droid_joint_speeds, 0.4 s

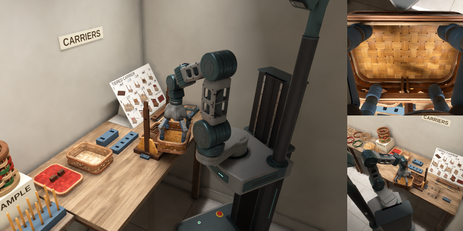R joints -19 102 -8 135 -1 53 -90, 250 -193 953, 1 1 -100, 99 13 1, 123, tips 0 -71 158, 71 0 158, 0 70 158, -70 0 158. Torso joints 584. Base. Camera 739 766 1646, -39 -78 -49, -90 44 2

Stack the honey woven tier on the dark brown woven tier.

[0.36, -0.01, 0.26, -0.26, 0.00, -0.01, 0.21, 0.00, 0.000, -0.008, -0.003, 0.008, 0.000, -0.004, 0.000, 0.010, -0.003, -0.010, 0.000, -0.005, 0.000, 0.000, 0.000, 0.000]
